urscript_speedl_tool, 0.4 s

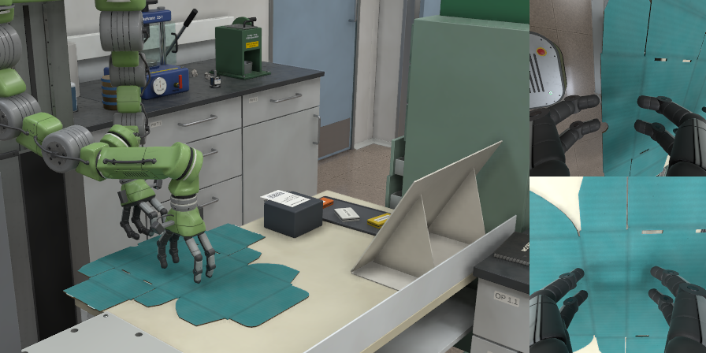R -177 756 1543, 0 100 0, -75 0 66, 94, tips 18 -55 147, 18 55 147, -18 55 146, -18 -55 146. L -289 768 1745, 32 91 -28, 69 -42 -59, 46, tips 18 32 131, 18 -31 130, -18 -31 130, -18 31 130. Base. Camera 1607, 0 33 94, 100 0 0

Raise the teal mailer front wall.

speedl(in_tool([-0.010, 0.005, 0.062, 0.00, 0.00, 0.00]), a=5) # right
rq_move(65) # right
set_thumb([0.000, 0.000, 0.000]) # right
set_index([0.000, 0.000, 0.000]) # right
set_middle([0.000, 0.000, 0.000]) # right
set_ring([0.000, 0.000, 0.000]) # right
speedl(in_tool([0.014, -0.011, 0.069, 0.01, -0.01, 0.02]), a=5) # left
rq_move(161) # left
set_thumb([0.000, 0.000, 0.000]) # left
set_index([0.000, 0.000, 0.000]) # left
set_middle([0.000, 0.000, 0.000]) # left
set_ring([0.000, 0.000, 0.000]) # left
set_base([0.001, 0.000, 0.000])
